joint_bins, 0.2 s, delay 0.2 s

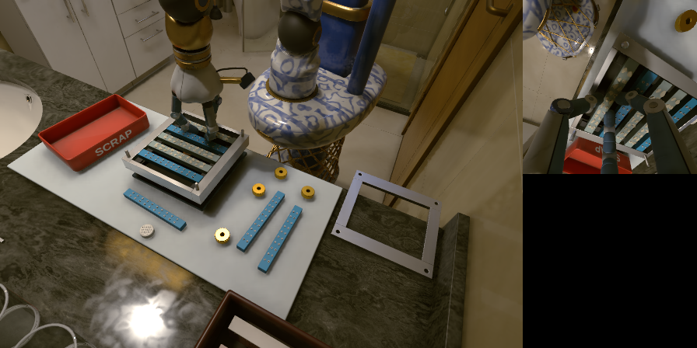R joints -7 9 -1 113 0 57 -6, 441 41 74, 1 0 -100, 98 20 1, 21, tips 0 -19 146, 16 8 146, -16 9 146. Torso joints 400. Camera 722 414 481, -51 -39 -77, -65 76 4

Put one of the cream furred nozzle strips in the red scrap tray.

128 128 128 128 128 128 128 30 128 128 128 128 128 128 130 127 128 128
